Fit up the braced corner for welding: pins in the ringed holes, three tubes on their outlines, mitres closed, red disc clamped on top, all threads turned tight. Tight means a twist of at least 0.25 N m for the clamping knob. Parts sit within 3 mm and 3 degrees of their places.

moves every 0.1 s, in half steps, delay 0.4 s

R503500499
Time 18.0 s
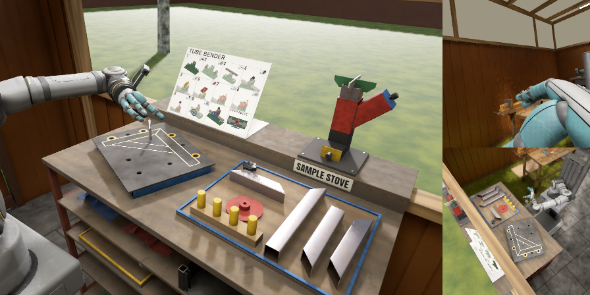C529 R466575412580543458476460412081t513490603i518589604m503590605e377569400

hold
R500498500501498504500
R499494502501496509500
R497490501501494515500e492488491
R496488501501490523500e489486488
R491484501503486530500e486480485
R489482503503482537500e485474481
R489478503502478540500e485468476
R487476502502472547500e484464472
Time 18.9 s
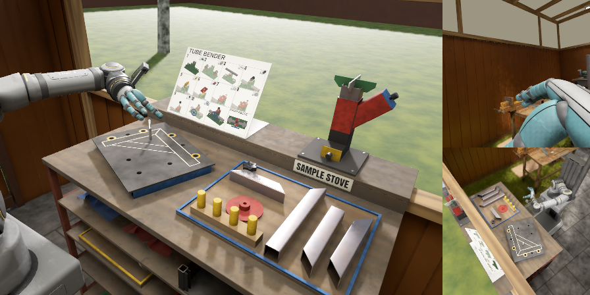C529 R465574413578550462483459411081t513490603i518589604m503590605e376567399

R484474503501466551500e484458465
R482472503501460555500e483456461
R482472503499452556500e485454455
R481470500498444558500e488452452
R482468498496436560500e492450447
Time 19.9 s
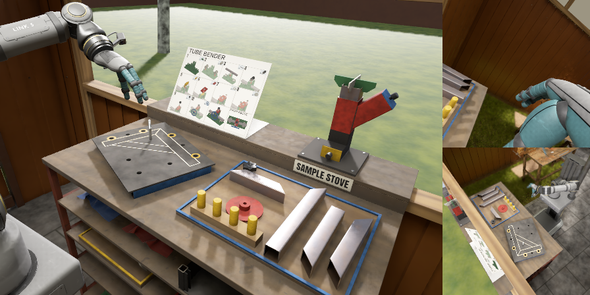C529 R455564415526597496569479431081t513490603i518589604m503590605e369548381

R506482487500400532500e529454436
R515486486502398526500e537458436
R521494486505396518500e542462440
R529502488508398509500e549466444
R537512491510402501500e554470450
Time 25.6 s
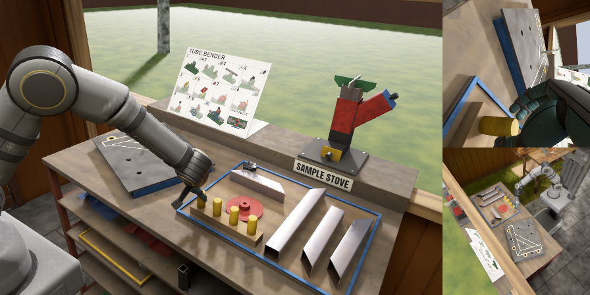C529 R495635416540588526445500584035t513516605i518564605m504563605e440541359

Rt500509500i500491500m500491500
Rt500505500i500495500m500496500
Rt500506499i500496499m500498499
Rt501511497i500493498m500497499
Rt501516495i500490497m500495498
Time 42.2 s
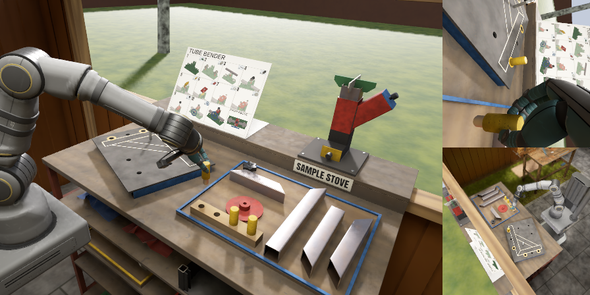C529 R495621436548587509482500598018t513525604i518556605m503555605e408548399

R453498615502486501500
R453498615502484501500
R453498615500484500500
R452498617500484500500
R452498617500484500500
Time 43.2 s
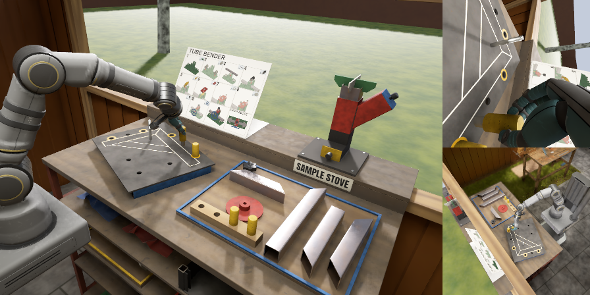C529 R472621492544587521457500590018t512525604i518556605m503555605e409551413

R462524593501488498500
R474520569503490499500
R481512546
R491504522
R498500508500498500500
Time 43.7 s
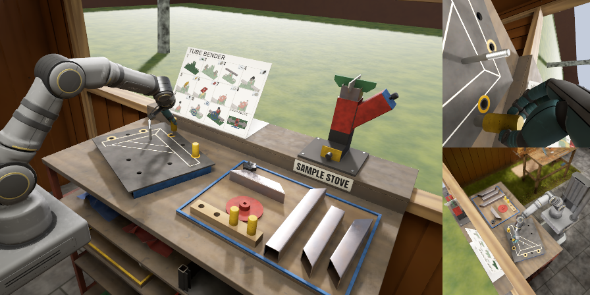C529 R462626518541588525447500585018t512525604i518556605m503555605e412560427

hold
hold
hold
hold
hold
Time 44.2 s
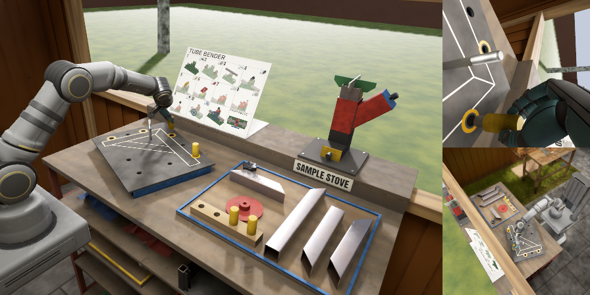C529 R460628524540587527445500583018t512525604i518556605m503555605e413563430

R501496496
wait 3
R498502499
R498504499499502502500
R498510499
R500514500
R500516500
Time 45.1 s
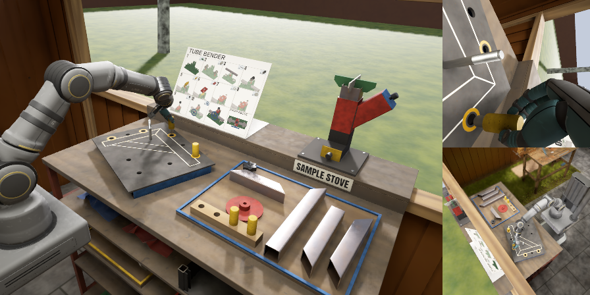C529 R460628524540587527445499583018t512525604i518556605m503555605e413563430

R501512498
hold
hold
R500498500
hold
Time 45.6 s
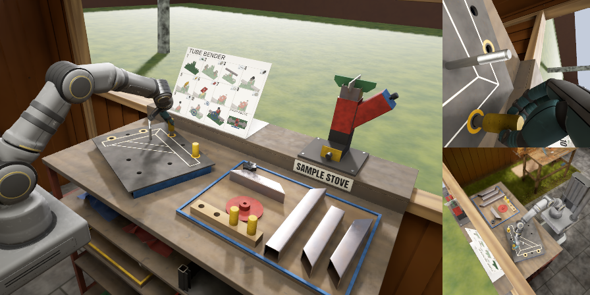C529 R459631524540588527445499584018t512525604i518556605m503555605e414564431

hold
Rt500512496i499492498m501495498
R501500498
R500506500
R500514500
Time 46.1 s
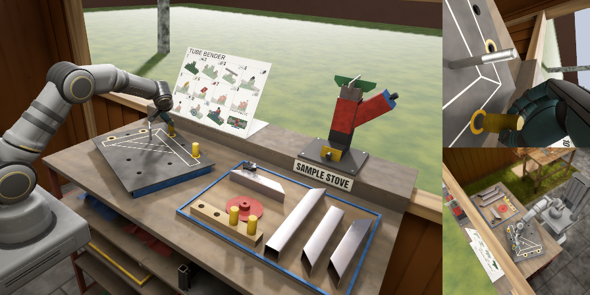C529 R459631524540588527445499584018t512525604i518556605m503555605e414564431

R500520500
R501520498t500509498i500494499m500497499
R501514498t500503500i500498500m500499500
Rt500499500i500501500m500501500
Rt500499500m500501500
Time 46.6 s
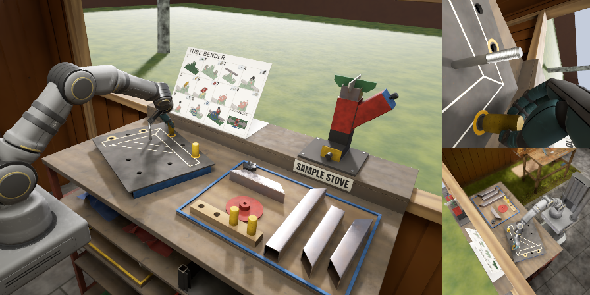C529 R459634524540588527445499584018t512525604i518556605m504555604e415564431

Rt500499500i500502500m500502500
Rt500498500i500503500m500502500
Rt501494500i500505500m500505500
hold
Ri500502500
hold
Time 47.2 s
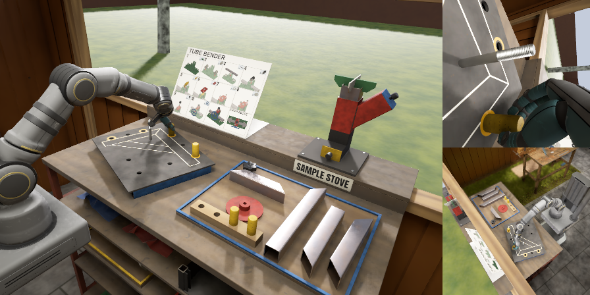C529 R459636524540588527445499584022t512522604i518558605m504557605e415565431

hold
hold
R497490497m500501500
R494480494
R488464486
R487454475t500498500i500502500m499502500
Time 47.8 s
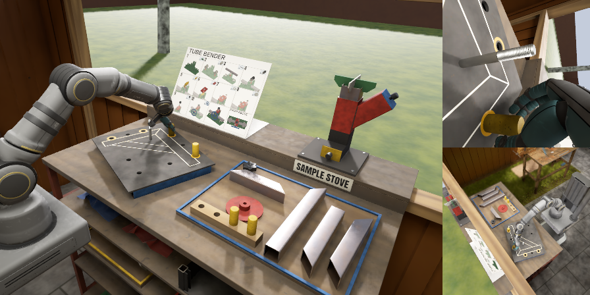C529 R459636524540588527445499584032t512517604i518562605m504561605e415565431

R499456451497502501500
R517464428497504501500m500501500
R536474407500508500500
R549482394500508500500
R553488387500510500500
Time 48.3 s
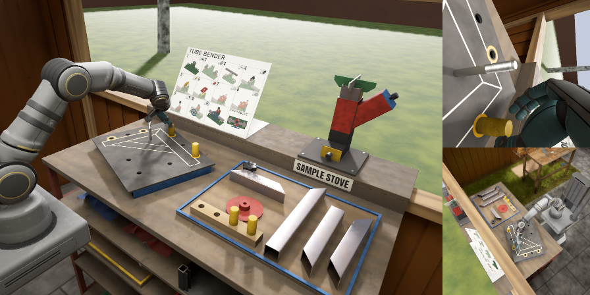C529 R457628519540588527446500584035t512516604i518563605m503564605e412559426

R556490384499510502500
R556494384499510502500
R556498384498510499500
R556500385498510499500
R556498385500510500500
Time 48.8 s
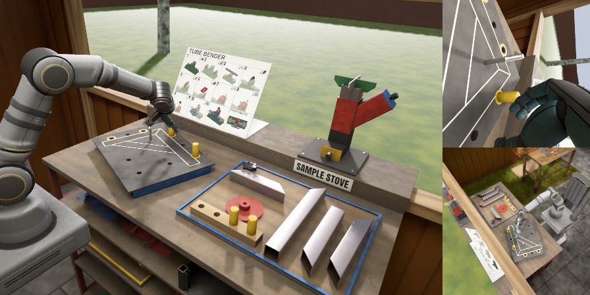C529 R468624494542588524452499588036t512515604i518564605m504564605e409552413

R556500385500510500500
R556500385500510500500
R554500385497508501500
R556500384497510501500
R556500384500510500500
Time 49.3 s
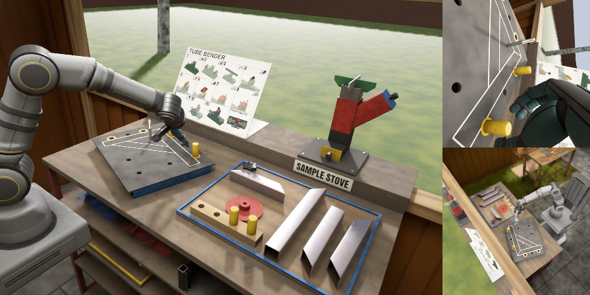C529 R481623467544588520459499591036t512515604i518564605m504564605e408549404

R556500385500510500500
R556500385500510500500
R556502385498510499500
R556506385498510499500
R555508387500510500500
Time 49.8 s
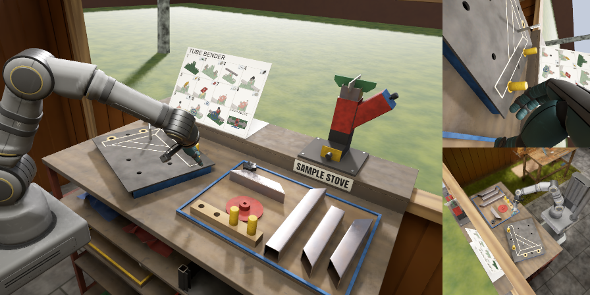C529 R493623439545588517466499594036t512515604i518564605m504564605e412550399

R554512389500510500500
R550514396500508500500e545534477
R538512420498508499500e535530482
R525508447e523522486
R513502473e511512491
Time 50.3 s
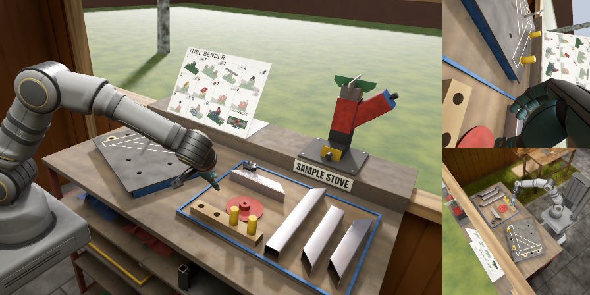C529 R506625411546588513474500596036t512515604i518564605m504564605e422556392

R506500489
hold
hold
hold
hold
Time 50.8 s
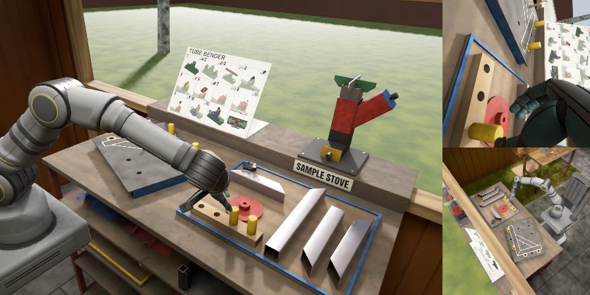C529 R512627399547588511477500597036t512515604i518564605m504564605e427561389

R499500504
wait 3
R503504503
R508512502502500501500
R511522504
R516528503
R519532506
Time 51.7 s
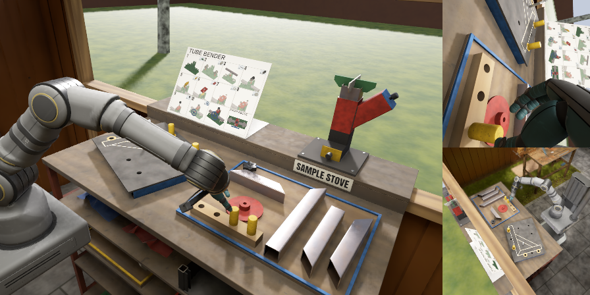C529 R512627399547588511477500597036t512515604i518564605m504564605e427560389

R519534506
R515528505
R511520504
R506510502
hold
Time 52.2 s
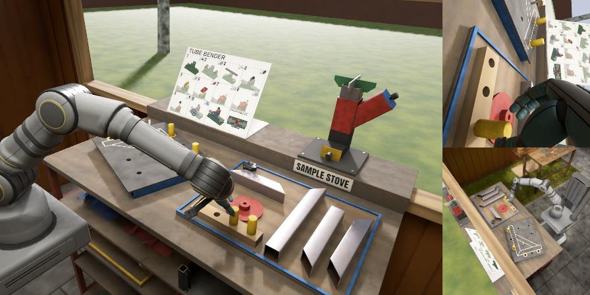C529 R515633400546588512477499597036t512515604i518564605m504564605e431565389

hold
Rt500503500i500498500m500498500
Rt500509500i500492500m500492500
Rt500512500i500489500m500488500
Rt500503500i500499500m500499500
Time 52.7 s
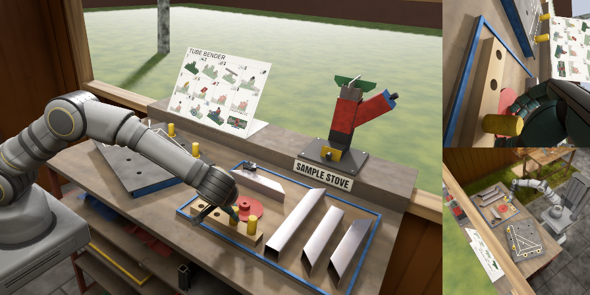C529 R517636400546588512477499597036t512515604i518564605m504564605e433567389

Rt501506498i500497499m500500499
Rt501511497i499494498m500500499
Rt502513496i499492498m500497499
Rt501510497m500497499
Rt501507499i500494499
Ri500493499m500498500
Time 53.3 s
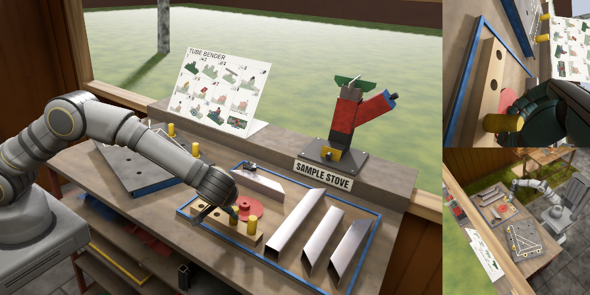C529 R517636400546588511477499597021t513524604i518557605m504557605e433567389

Rt501507498
Rt501509498m500497500
R499494502
R499486502
R499468502
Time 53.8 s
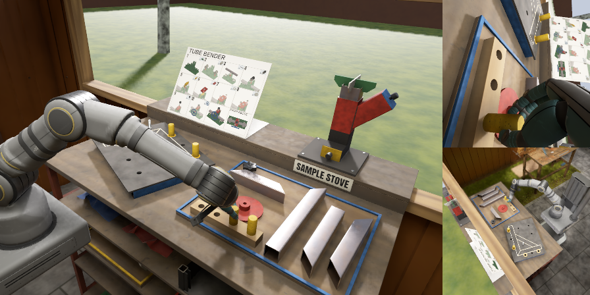C529 R517636400546588512477499597019t513524604i518556605m504556604e433567389

R499450502t501511497i500492498m500497499
R495434509500498500500t501513496i500491497
R484428524500496500500t501514495i499490497m500496498
R471424545500494500500i499490497
R455424568500492500500
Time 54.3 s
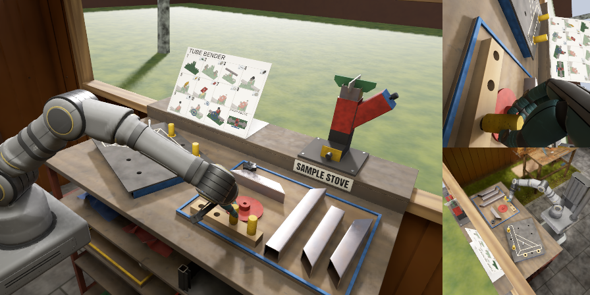C529 R517633400546588512477499597019t513525604i518556605m504555605e432565389

R445426581500490500500
R441428586500488500500
R438436589500486500500
R437446593500486500500
R433464598500486500500
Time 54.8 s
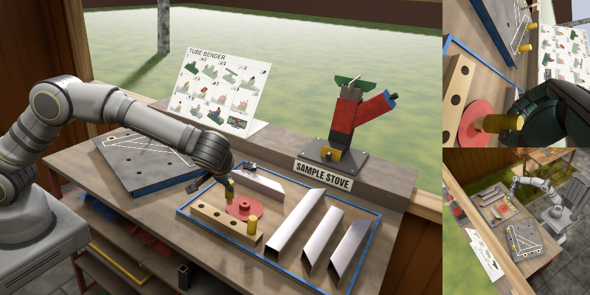C529 R511616410546588513473500596018t513525604i518556605m503555605e422556393

R432480600502486501500
R431494604501486503500
R430498606499486502500
R428498607500486500500
R429498605500486500500
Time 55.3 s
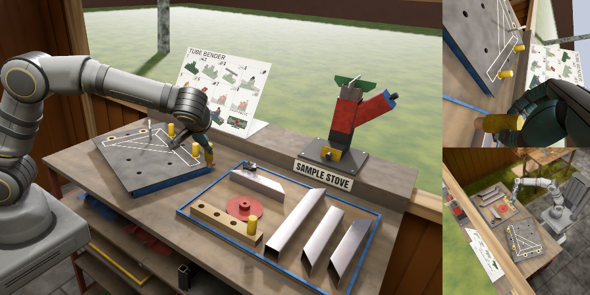C529 R496604432545588518463500593018t513525604i518556605m503555605e409549398

R429498603502486501500
R430498606502486501500
R429498605500484500500
R429498605500484500500
R429498605500486500500
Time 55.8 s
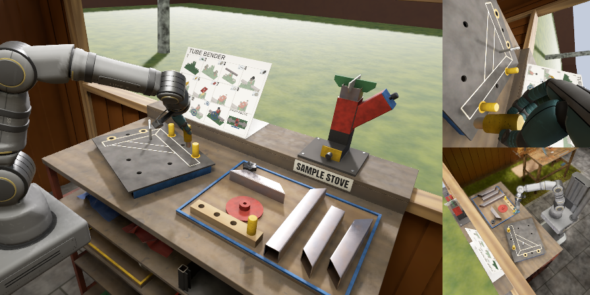C529 R479603458542588523452500588018t513525604i518556605m503555605e401546401

R430498606502486501500t500513496
R429498605502486501500
R429500605502486501500
R429498605500486500500
R431498604500484500500
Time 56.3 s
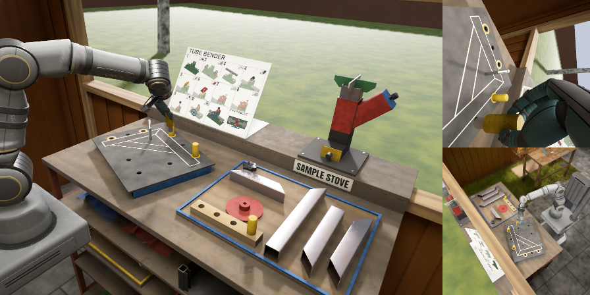C529 R462603483539588528442500582018t513525604i518556605m503555605e399546405

R432502602500484500500
R435508599502486501500
R440526590502488501500
R452554573502490501500
R461582557502492501500
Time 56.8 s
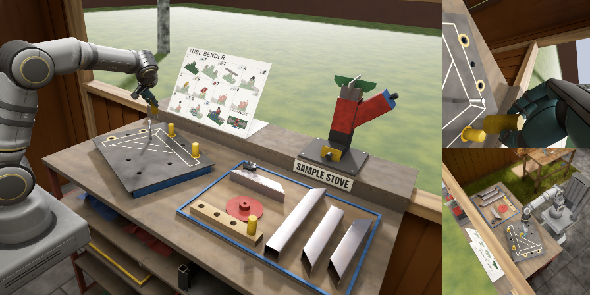C529 R445603509535588532433500574018t512525604i518556605m503555605e403550415

R469596545502494501500
R477590533500496500500
R485570520
R492542512500498500500
hold
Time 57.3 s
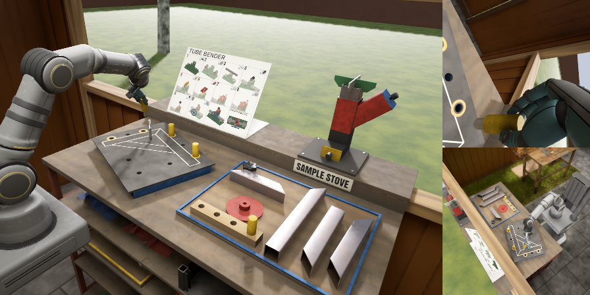C529 R433615527532588536427499568018t512525604i518556605m503555605e407557426

hold
hold
hold
hold
R501498496
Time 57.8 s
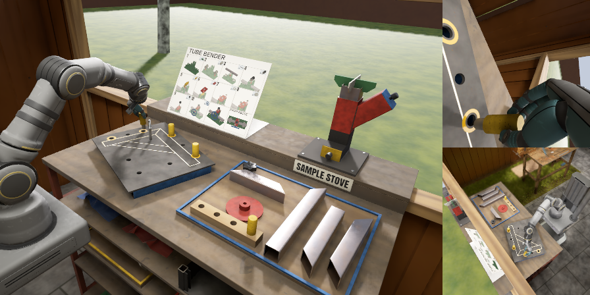C529 R430628532531588536425499566018t512525604i518556605m503555605e410561430

R501496496
R501496496
Rt502513497m500495499
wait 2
R500500500499500502500
R500500500498500506500
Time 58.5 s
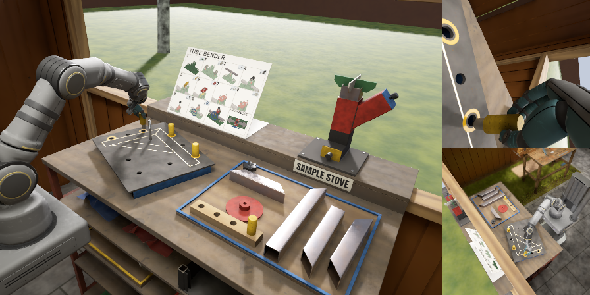C529 R430628531531588536425499567018t512525604i518556605m503555605e410560430

R502504501499500508500
R502506501499500508500
R502510501
R501514498
R501512498
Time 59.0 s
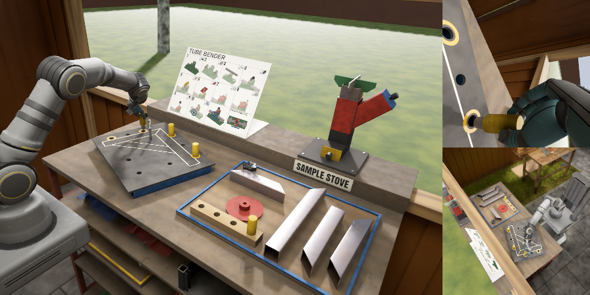C529 R430628531529589535425498567018t512525605i518556605m503555605e410561430

R501508498
hold
hold
hold
R501506498
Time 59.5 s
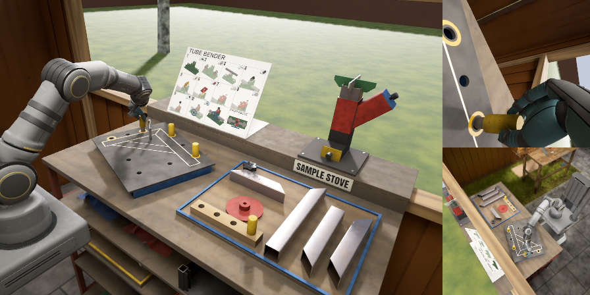C529 R430631532526590535425496566018t512525605i518556605m503555605e412563431

R501514498498500499500
R503520499
R502520501t501510497i500492498m500497499
Rt500503499i500497499m500499499
R501504498t500499500i500501500m500501500
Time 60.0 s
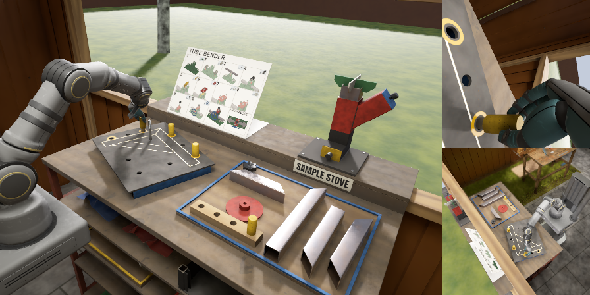C529 R430633531526590535425496566018t512525605i518556605m503555605e412563431

R501500498t500499500i500502500
Rt500498500i500502500m500502500
Rt500498500i500502500m500503500
Rt500494500i500505500m500506500
Rt501494500
Ri500502500
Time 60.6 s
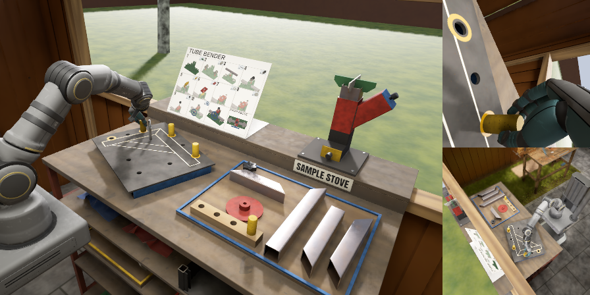C529 R430636532527590534425497567021t512523605i518558605m503556605e413564432

hold
hold
hold
R499492497
R496482492
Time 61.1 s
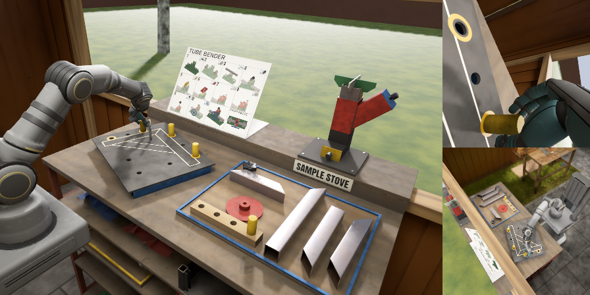C529 R430636531527590534425497567033t513517605i518562605m503562605e413564432

R492466485500502500500e479476487
R492452479497504501500t500498500i500502500m501502500
R502434469497512503500
R514426456494524504500t500499500
R531424443494538506500
R545430432493548510500
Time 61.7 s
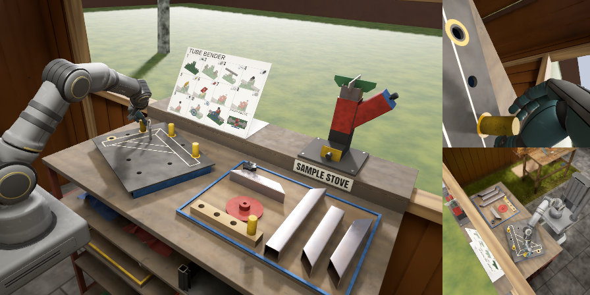C529 R429632530527590534426497567033t513516605i518562605m503562605e410560430

R558448424492558512500
R564468418491564514500
R566484412493568517500
R569494409495570517500
R570498407496570518500
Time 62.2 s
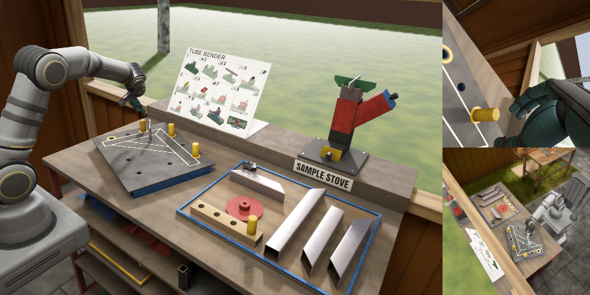C529 R435615517529593523447496584036t513515605i518564605m504564605e401550418

R572500407498570518500
R572500407500572519500
R572500407503572518500
R572498407505570516500
R572498407505570516500
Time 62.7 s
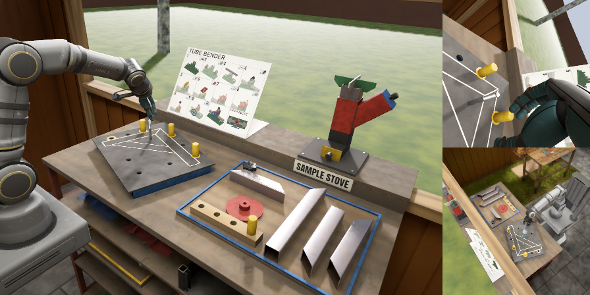C529 R450612495523597503500496600036t513515605i518564605m504564605e394546408

R570500405507570517500
R570500405510572514500
R570500405513572512500
R570500405513570511500
R571500403514570509500
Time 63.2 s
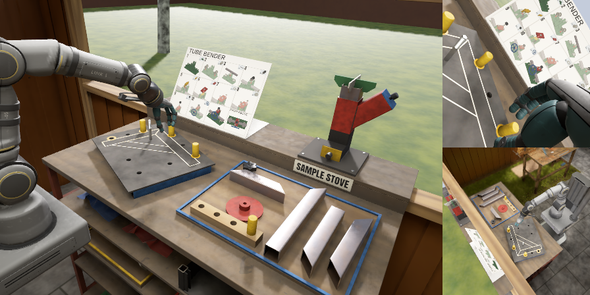C529 R466612473508600498556497583036t513515605i518564605m504564605e392544402

R569500402514570509500
R567500404517572507500
R567500404518572504500
R568500404516572501500
R568500404517570499500
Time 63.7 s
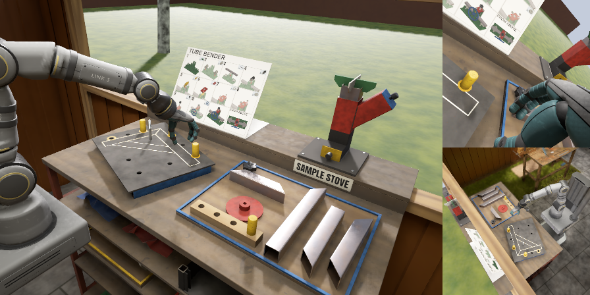C529 R482613450500600507592497539036t513515605i518564605m504564605e392544400

R566500406516570497500
R566502406516570495500
R566510406517572493500
R566518406515572492500
R563532409514570490500
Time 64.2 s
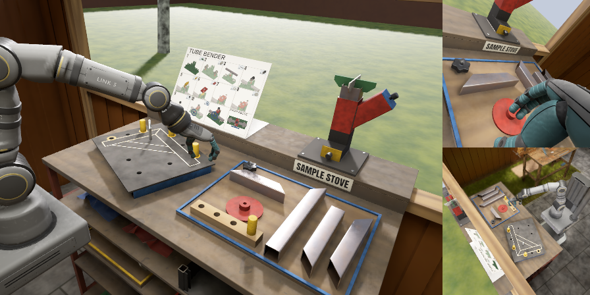C529 R498612427505598521598499481036t513515605i518564605m504564605e397545401

R562544413512568487500
R558552418511564487500
R554550425508558488500
R541538444506544489500
R527526462504530493500
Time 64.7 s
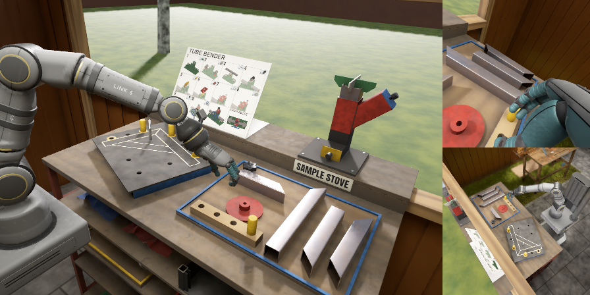C529 R513617405525594525572500430036t513515605i518564605m504564605e408550409

R514512483
R504506495501506498500
R500502500
hold
hold
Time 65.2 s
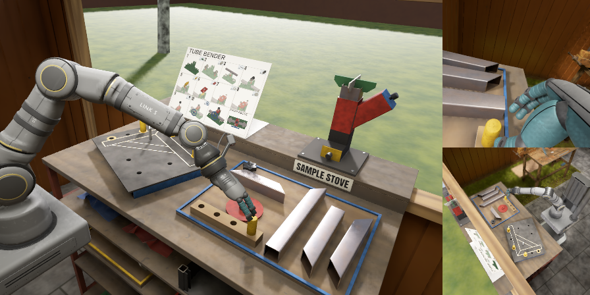C529 R524626390540590518541500409036t513515605i518564605m504564605e419558415

hold
hold
R501500503
hold
R499500502
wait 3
